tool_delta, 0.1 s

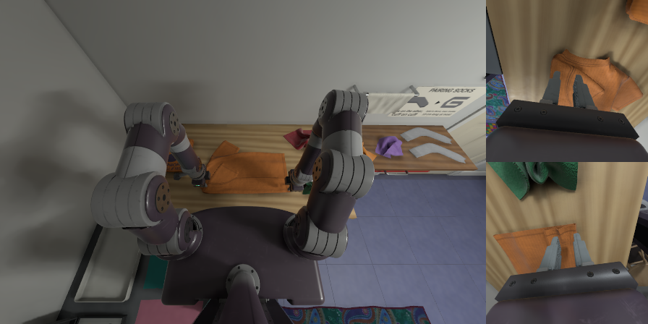R 249 773 307, 4 99 15, 0 15 -99, 27. L -188 760 319, 1 100 10, -1 -10 100, 27. Base. Head 0 60. Camera 1649, 1 87 50, 100 -1 0

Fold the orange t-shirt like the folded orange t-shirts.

R500490491496499500500 L496516493504501500503
